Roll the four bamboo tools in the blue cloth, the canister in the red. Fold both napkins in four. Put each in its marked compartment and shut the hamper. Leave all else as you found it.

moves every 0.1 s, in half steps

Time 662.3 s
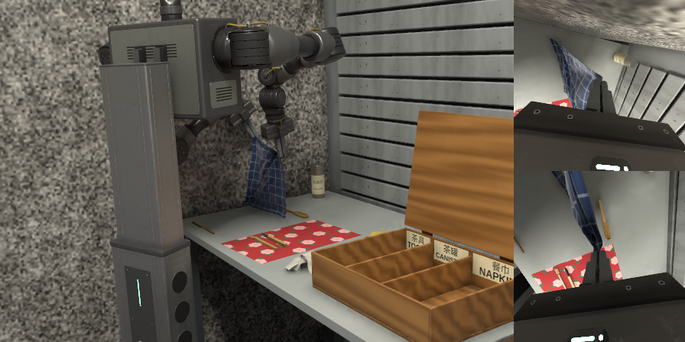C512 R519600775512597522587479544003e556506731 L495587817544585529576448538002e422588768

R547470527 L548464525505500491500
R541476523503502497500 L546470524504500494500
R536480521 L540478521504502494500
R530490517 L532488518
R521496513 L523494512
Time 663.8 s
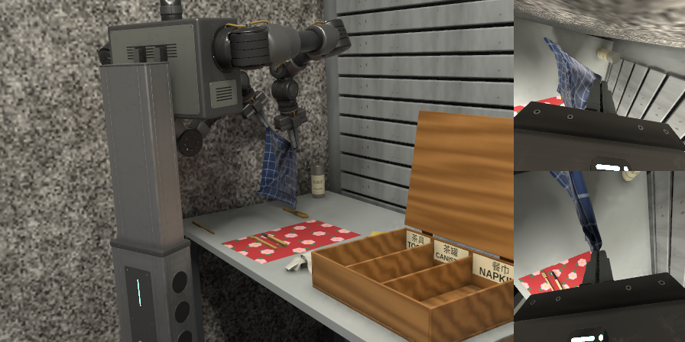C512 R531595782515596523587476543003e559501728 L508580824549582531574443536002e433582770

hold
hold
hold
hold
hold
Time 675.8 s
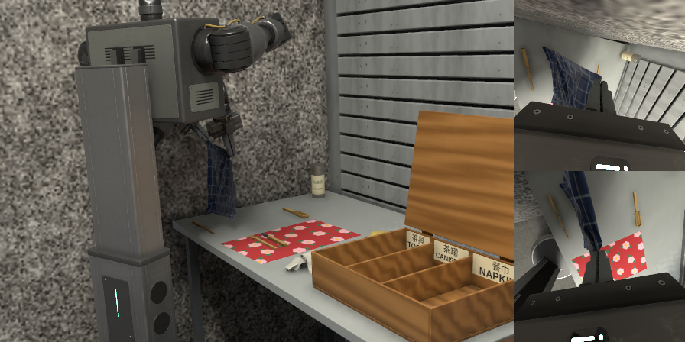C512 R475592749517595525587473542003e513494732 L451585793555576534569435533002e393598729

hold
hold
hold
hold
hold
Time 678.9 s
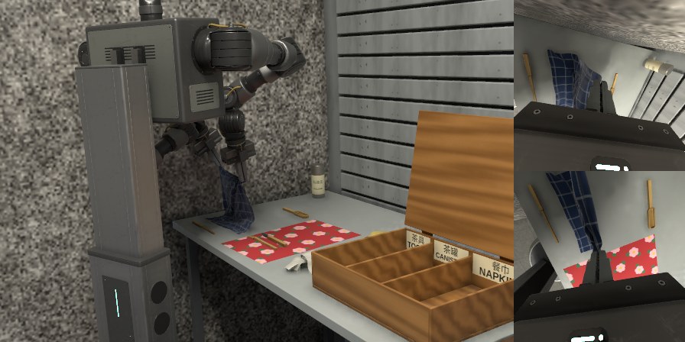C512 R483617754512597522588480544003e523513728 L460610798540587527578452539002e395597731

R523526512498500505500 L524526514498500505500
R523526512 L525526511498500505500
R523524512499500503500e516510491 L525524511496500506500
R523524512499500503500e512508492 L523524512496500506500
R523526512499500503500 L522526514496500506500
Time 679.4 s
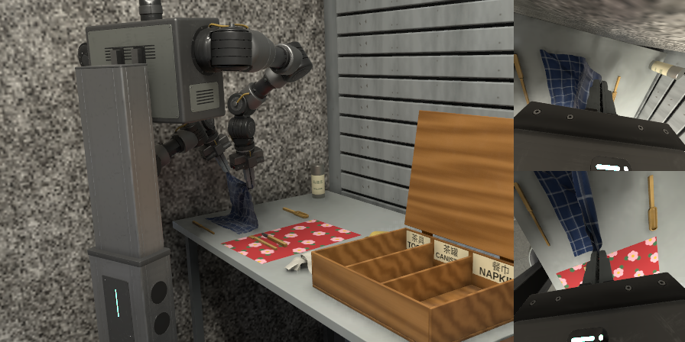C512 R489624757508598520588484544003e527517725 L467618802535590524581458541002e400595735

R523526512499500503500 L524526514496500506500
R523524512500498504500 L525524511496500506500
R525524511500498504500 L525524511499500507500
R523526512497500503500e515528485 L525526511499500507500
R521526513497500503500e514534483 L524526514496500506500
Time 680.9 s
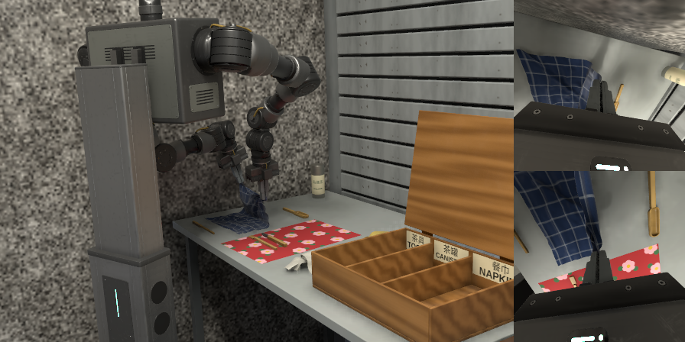C512 R500637763502599517589490545003e533528719 L479630808525595519585469543002e412590743

hold
hold
R499500498 L499500498
R498500495 L496500495 B502500500
R494500492 L492500492 B505500500
R491500489 L491500489 B507500500
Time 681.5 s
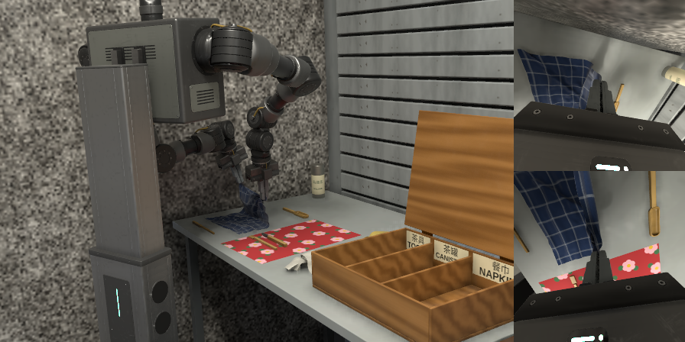C512 R500636763503598517588490545003e534528720 L478630807525595520585469543002e412590743

R490500487 L490500487 B509500500
R487500482 L487500482498500501500 B511500500
R484500479 L484500479 B513500500
R483500477 L483500477 B514500500
R482500475 L480502476 B515500500
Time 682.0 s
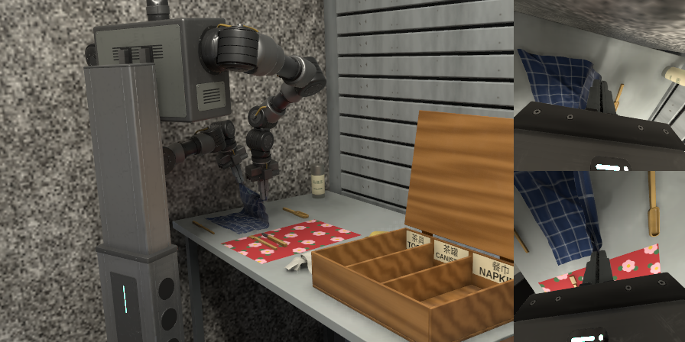C512 R500636763502599517588490545003e538529724 L479630808525595519585469543002e411593746

R480500476 L482502475 B516500500
R480500474e496500502 L482500475 B515500501
R480500476e495496504 L480500476 B515500501
R481500478e496502502 L480500476 B514500500
R484500479e499508498 L484500479 B513500500
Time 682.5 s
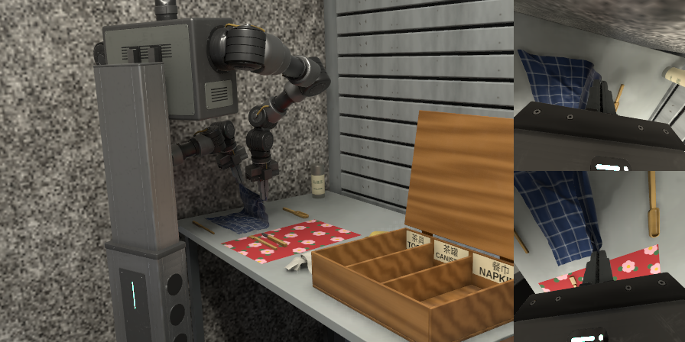C512 R500637764502599517588490546003e542530731 L478630808525595519585469544002e409595749

R487500480e501506497 L487500482 B511500500
R490500483e498502501 L488500483 B510500500
R492500486 L490500487 B508500500
R492498492 L494498492 B505500500
R496498495
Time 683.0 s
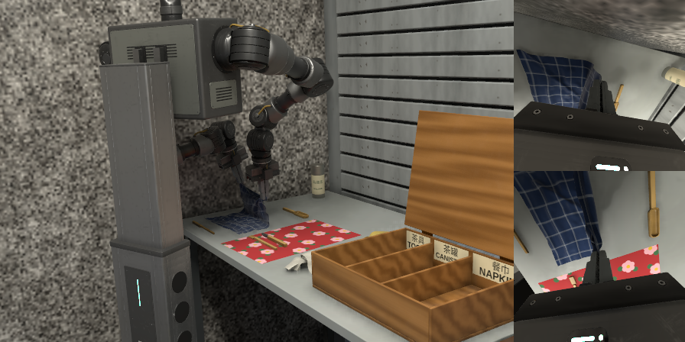C512 R500637764502599517588490546003e545531735 L479630808525595519585469544002e407596752

L498500496
hold
R500500500
hold
hold
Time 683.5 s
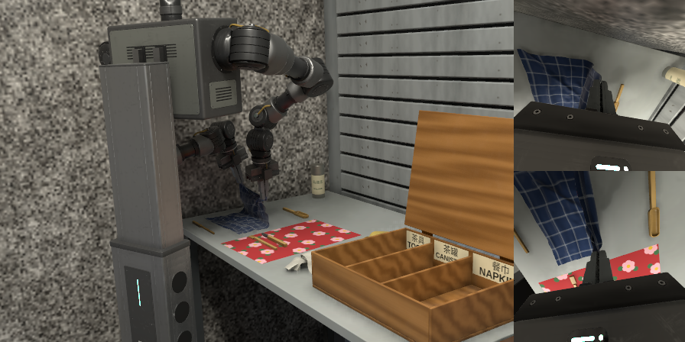C512 R500637763502599517588490546003e545531735 L479630808525595519585469544002e407596752

hold
hold
R505504502 L505504502
R511510504 L511512506499500503500
R517518508 L519520509
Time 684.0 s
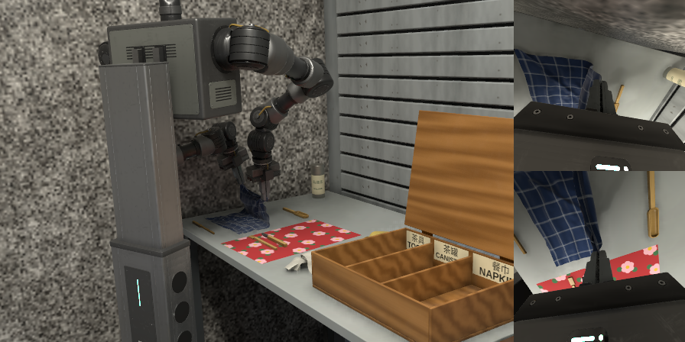C512 R501638764502599517588490546003e545531734 L480632809524595518585470544002e409596752

R519522509 L523524512497500503500
R522522510 L523524512497500503500
R522522510 L523524512498500505500
R521520513e508518488 L523524512
R521522513e510526483 L524526514500498504500
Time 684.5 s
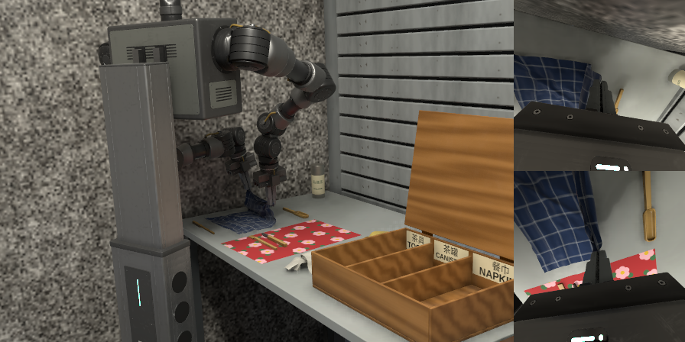C512 R506643767502599517588490546003e547535732 L485638812521596517586474544002e417594753

R522522510e508524483 L525526513497498503500
R524522509 L525526513497500503500
R522522510 L523524512497500503500
R522522510 L523526512498500505500
R523520512 L524524514e522486519
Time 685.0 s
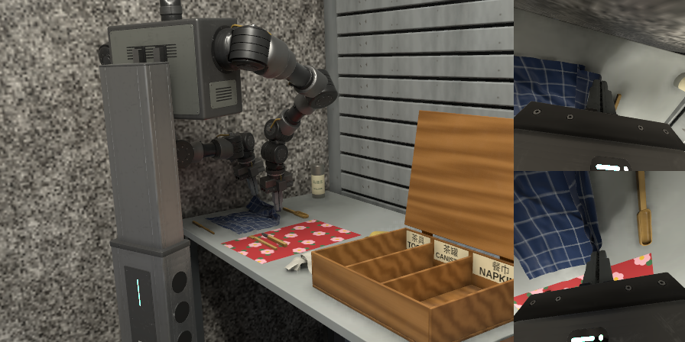C512 R512649769502599517588490546003e548540729 L492645815517597515586478545002e426590756

R523522512 L523524512499500503500e518486520
R523522512 L521524513499500503500e519486522
R521520513 L525526511e527482521
R524518514e499516492 L525526511499500503500e530480519
R524518514e501524487 L524524514
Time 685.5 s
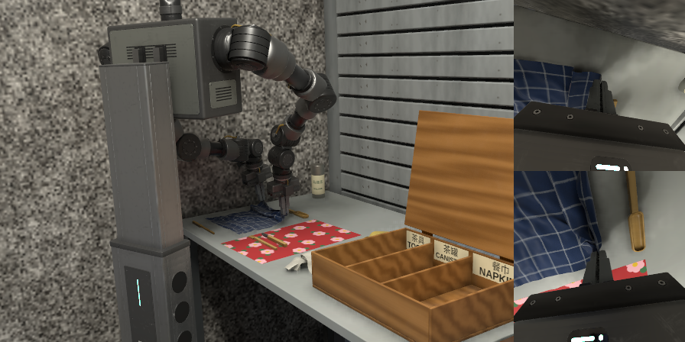C512 R519655773502599517588490546003e547543728 L499653818514598514587481545002e432585761

R525518511 L524524514499500503500
R525516511 L524524514
R523514512 L523522512498500501500
R518512512 L518518512
R515508509 L515510509
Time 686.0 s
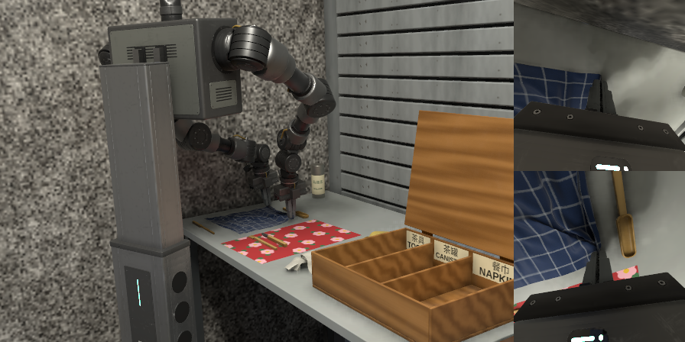C512 R525659776502599517588490546003e546547726 L504658822513598513587483546002e441578768

R511506506 L511506504
L504504500
hold
L500500500
hold
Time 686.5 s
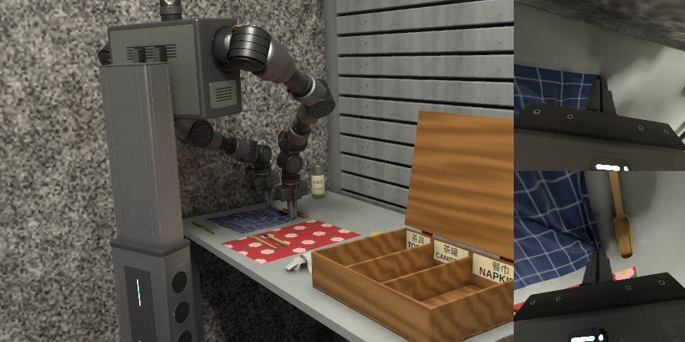C512 R526659777502599517588490546003e546547726 L505659822513598513587482546002e443576770

hold
R503498501500500500517 L503498503500500500522
R505496502 L509498505
R506494504 L511496506
R506492504 L511494506
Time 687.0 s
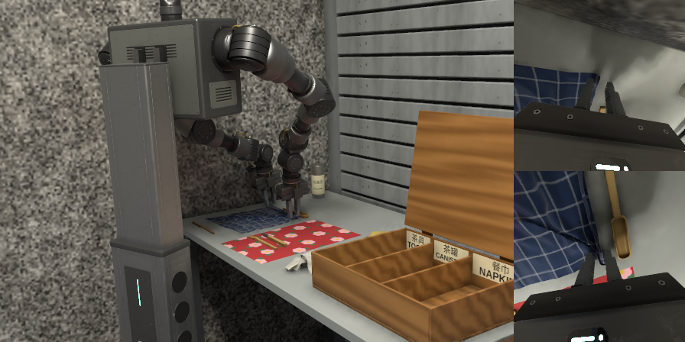C512 R527659777502599517588490546020e546547726 L507659823513598513587482546024e445573771

R506488504 L511492506
R505488502 L512490508
R503492501 L508492503
hold
hold
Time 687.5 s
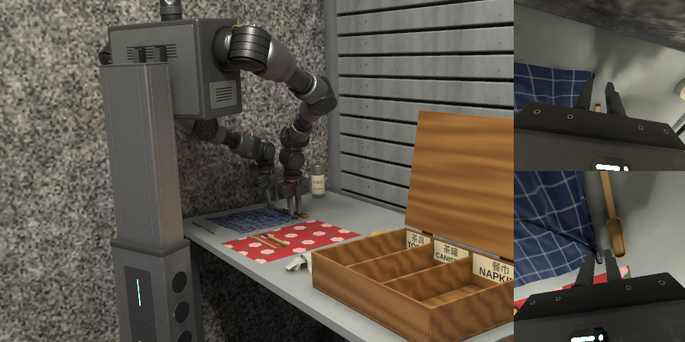C512 R528657778502599517588490546020e547545726 L509657824513598513587482546024e447570773

hold
R500500500
R500494500500500500520 L501494502500500500506
R503486501 L501480502
R503474501 L497462499
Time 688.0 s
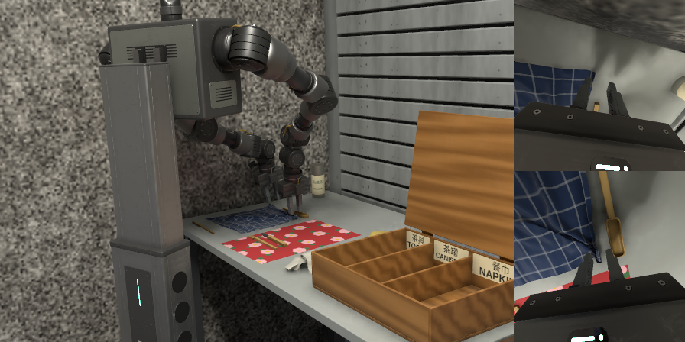C512 R528655778502599517588490546032e548544726 L509654824513598513587482546030e447571772

R500464500 L488450492499500503500
R495456498498500501500 L472448482497500503500
R485458496495500502500 L457460471494498505500
R476464491493498503500 L447474465492498506500
R466470489491498504500e496476515 L444480464492500506500
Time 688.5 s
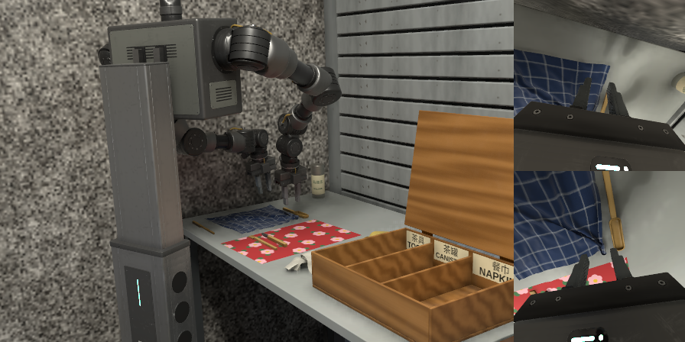C512 R524645777501599514588493547040e551538727 L500644818510599509587487547030e437581765

R466476487489498505500 L445484465494500505500
R464480488489500505500 L448486466494500505500
R472484491493500503500 L457488473494500505500
R479488492495500504500 L469492479495500504500
R487494495 L479496487497500503500
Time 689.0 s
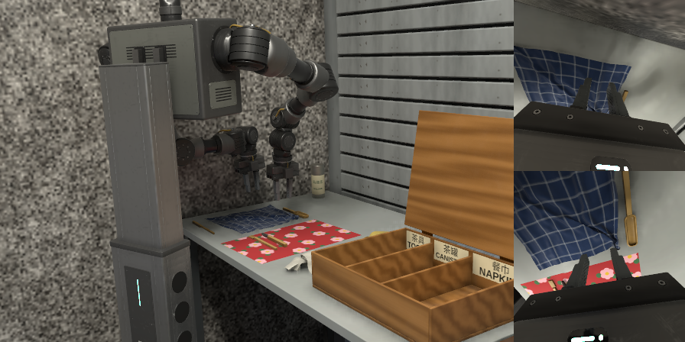C512 R517641774497600507588499547040e549535730 L490641812507600504588492547030e426588761

R495498498498500501500 L490498493
hold
R500500500
hold
R501500497500500500486 L497500499500500500496
R496500482498500501500 L485502491498500501500
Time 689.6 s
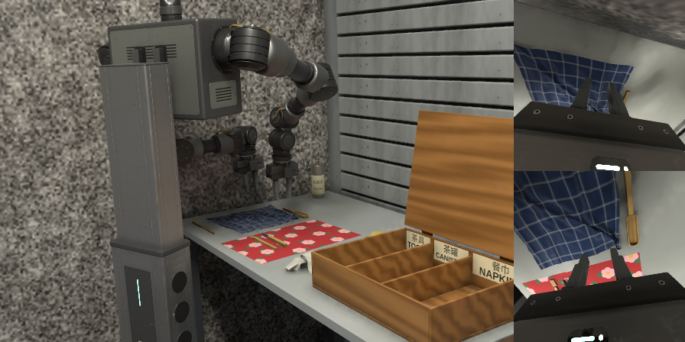C512 R517640774497600506588500547036e549535730 L489640811506600504588493547030e425589761

R492502462497500499500 L470504483498498501500
R488504439497500499500 L452504471499498503500
R485504421497500497500e526504475 L438504464499498503500
R483504413497500497500e524504476 L430506461497498503500
R483504413495498498500 L429508459497498503500
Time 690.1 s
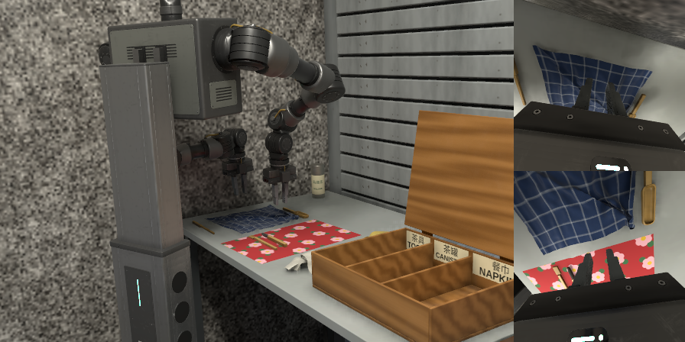C512 R514641760498600504588500547026e554536725 L478641804505600503587495548026e413594756

R483506413 L429508459497498503500
R483508413495500498500 L429508459497498503500
R487510412 L431508458498498505500
R492512414497500499500e516516473 L429510459
R497518414497500499500 L432512460499498503500
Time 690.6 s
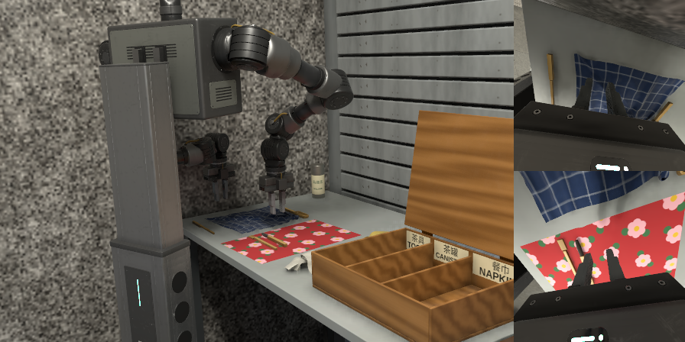C512 R510643735500600501588500548026e559540718 L458644793501600501587498550026e395598749

R499522415 L434518459
R505524417 L436522459499500503500
R506526416e527544429 L436526459
R508522424e525542428 L444524462498500501500
R507520433 L452522467e460496450
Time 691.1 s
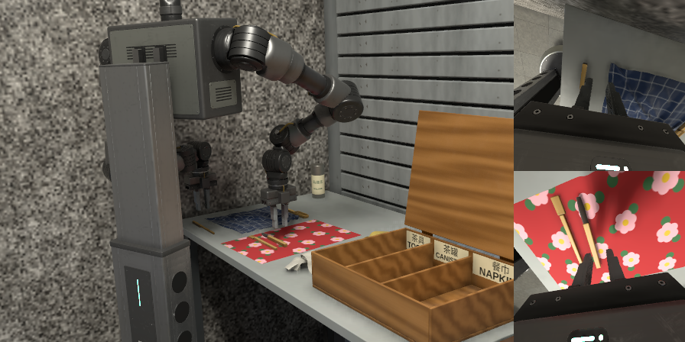C512 R511649716500600500588500547026e565549704 L443649783500600500586500550026e379599738

R506516449 L463518475
R504512465 L473514484
R501506482 L485510491
R499502494
L500500500
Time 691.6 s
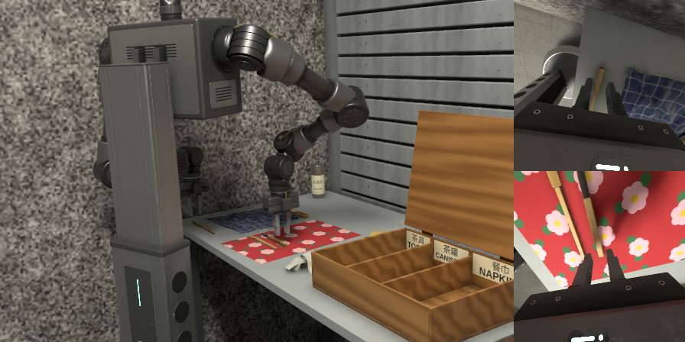C512 R512652706500600500588500548026e567552697 L435652778500600500586500551026e375598732

hold
hold
R499504503500500500496 L501504497500500500496
R498510505 L503510497
R495516509 L504518494500498500500
R493518510 L506522493
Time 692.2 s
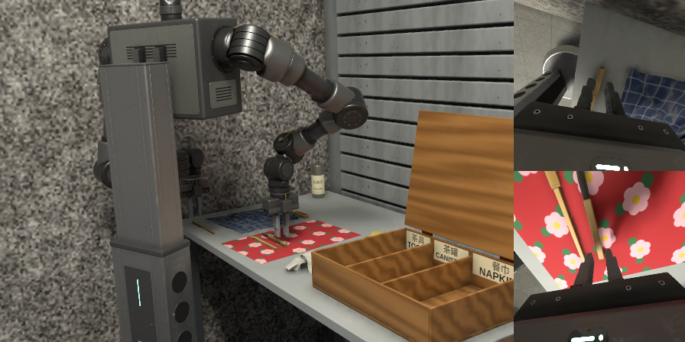C512 R512654707500600500588500548022e566553697 L436654778500600500586500551022e375598731

R493520510500502500500 L506522493
R495522509 L504522494
R496522506 L503522497
R499518503 L502520499
R500514500 L500514500
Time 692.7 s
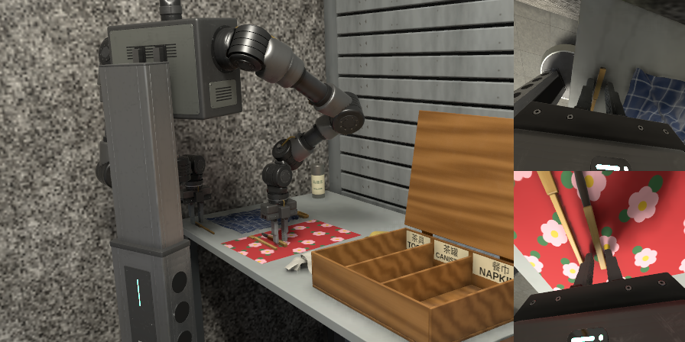C512 R510659709500600500588500547022e564557697 L437660776500600500586500551022e378598729

R500510500 L500510500
hold
hold
R500500500
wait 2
R500500500500500500478 L500500500500500500478
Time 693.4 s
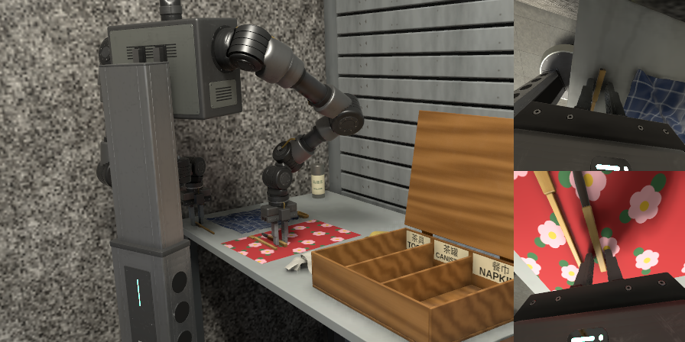C512 R511661709500600500588500547022e563557697 L437661776500600500586500551022e379598728

hold
hold
hold
hold
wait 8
R500490500 L500486500e493500499
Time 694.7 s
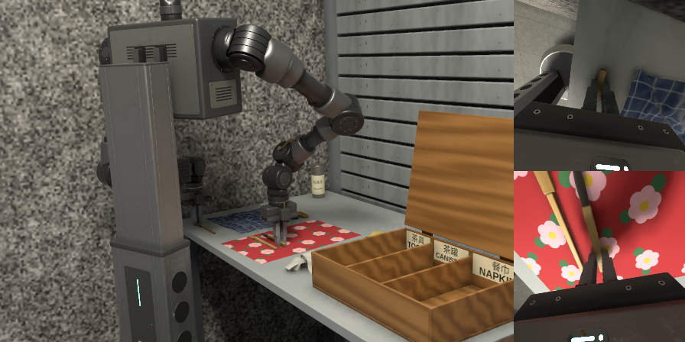C512 R511661709500600500588500547011e563557697 L437661776500600500586500551009e379598728

R501478502 L503472501e489500505
R503466507 L510462507e495500518
R504462514 L522458510e508502527
R506468524 L538470516e524504533
R508478533 L548484520e539506533
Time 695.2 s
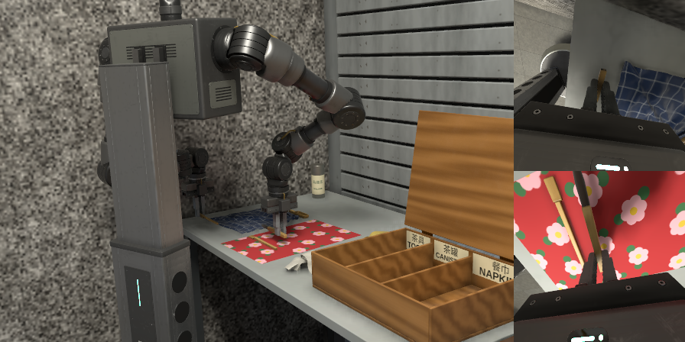C512 R511653711500600500588500547011e565553700 L441653778500600500586500551009e379599733

R512488541 L554496522500502500500
R511494545 L554498522500502500500
R511498543e494484525 L554500524
R511500543 L554500522500502500500
R511500545 L554500522
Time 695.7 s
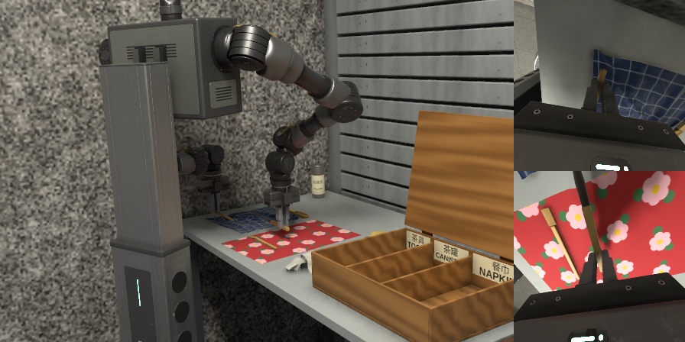C512 R514651722500600500588500547011e564548706 L455652784500600500586500550009e392599741

R511500545 L554498522
R511498545 L554498522499502498500
R511498543 L555498521
R511498543 L554500524
R511498545 L554500522502502499500
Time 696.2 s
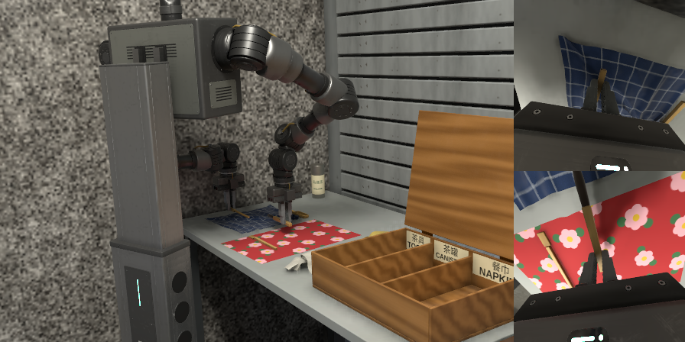C512 R517651734500600500588500547011e562547710 L469652790500600499587500549009e406597747

R511498545500498500500 L554500522
R511500543 L554500522500502500500
R511500543e488490523 L551506521
R511498543e488488523 L548514520
R512498541e487490521 L535526515
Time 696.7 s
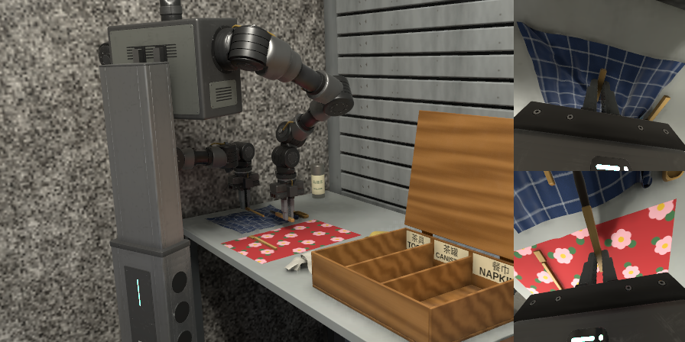C512 R520651746500600500588500548011e559544716 L483654796500600499588501548009e419593753

R508500533 L523532512
R505500526 L513530505
R504498518 L508520503
L503510503
hold
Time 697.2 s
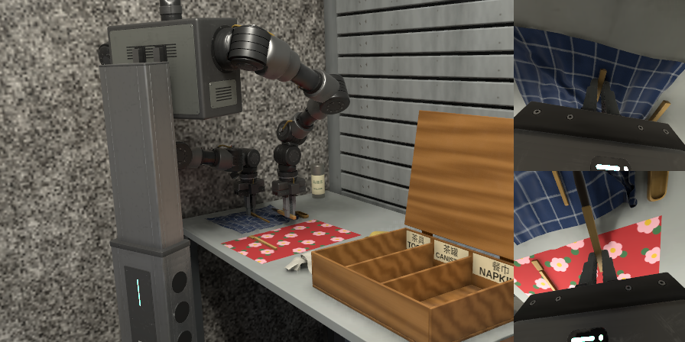C512 R522651752500600500588500548011e557544719 L487660798500600499588500548009e425591754

R500500500
hold
hold
L498500501500502500510
L498500501500502500509
L500498500500500500500
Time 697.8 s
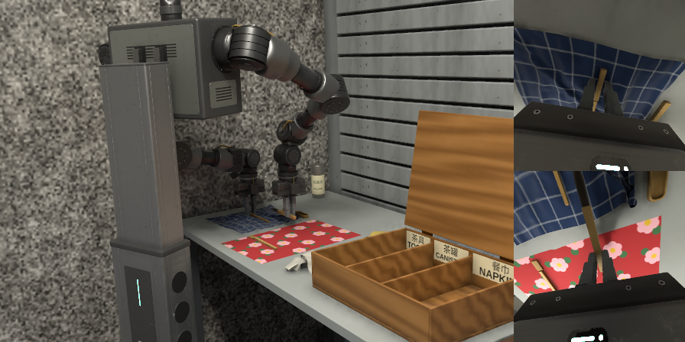C512 R522651752500600500588500548011e557544719 L487660798500600500588500547017e424591754

hold
hold
hold
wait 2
L498490501
L499476503
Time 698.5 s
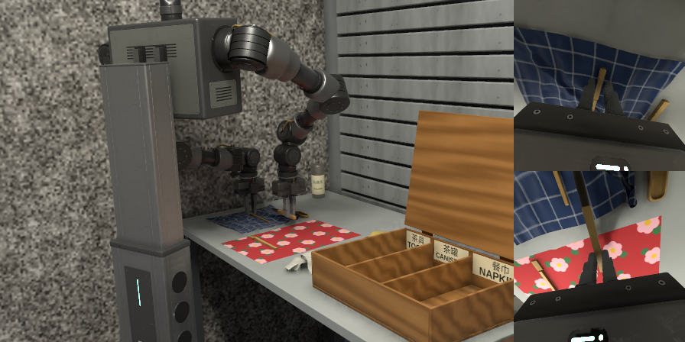C512 R522651752500600500588500548011e557544719 L487659798500600500588500547018e424591754

L501464506
R499498503 L504458514502500499500
R496500511 L507460525503500497500
R490500522 L510468533
R483500531 L515474539502500495500
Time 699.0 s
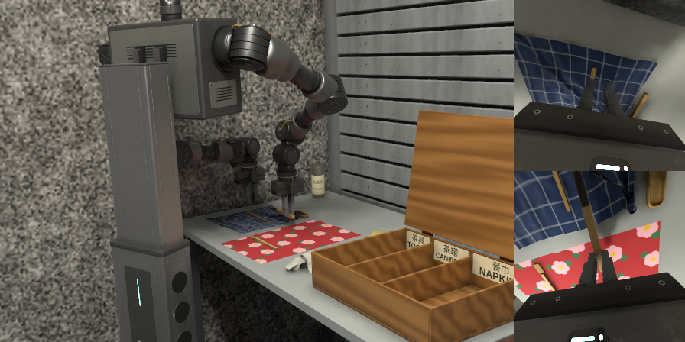C512 R520651755500600500588500548011e555544720 L488649803502600501588498548018e424590757

R480500539 L519478542502500495500
R478502545 L519480542504500494500
R479500547 L517480543504500494500
R478500545 L515482539504500494500
R476500546 L514484536502500495500
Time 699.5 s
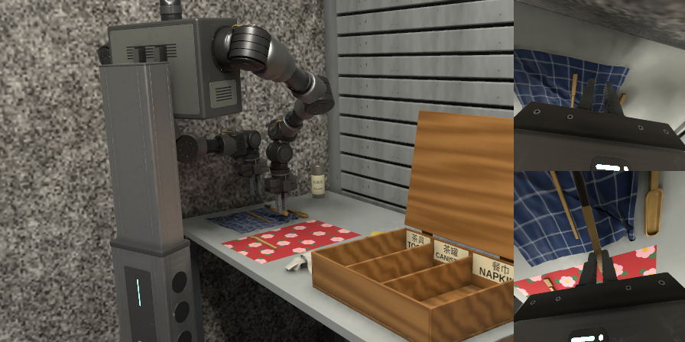C512 R515651766500600499588500548011e546545727 L493644814508600504588492547018e429587762

R478500545 L511488524503500497500
R479500547 L507490516503500497500
R478506545 L504494509
R479512540
R485520531
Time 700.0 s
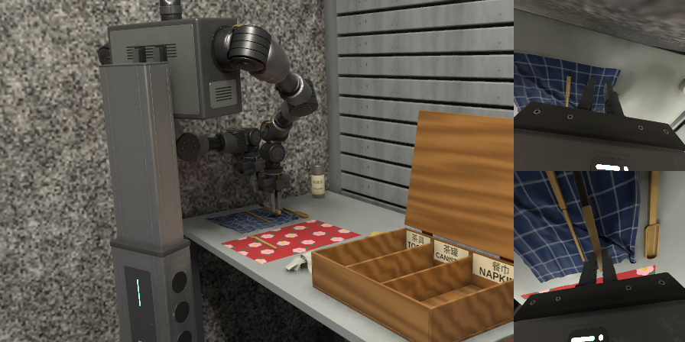C512 R509653777500600499588500548011e533546734 L494643817509599505588489547018e430585764

R490526522
R494526511
R497518508
R499510503
hold
